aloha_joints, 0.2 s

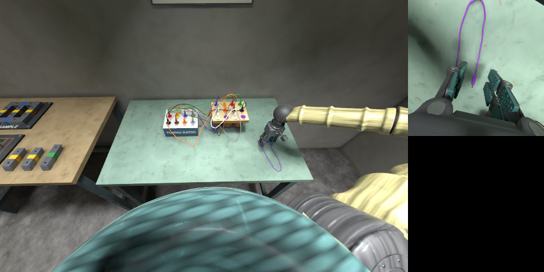R joints 131 85 21 120 78 64 -136, 505 -516 83, 0 0 -100, 14 99 0, 46. Torso joints 790. Base. Head -16 53. Camera 121 -22 810, 58 -17 -80, -28 -96 0
[2.281, 1.483, 0.372, 2.097, 1.364, 1.120, -2.375, 0.41, 0.790, 0.000, 0.000, 0.000, -0.279, 0.924]

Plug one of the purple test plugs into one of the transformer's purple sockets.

[2.240, 1.450, 0.353, 2.079, 1.354, 1.055, -2.451, 0.41, 0.790, 0.000, 0.000, 0.000, -0.278, 0.924]
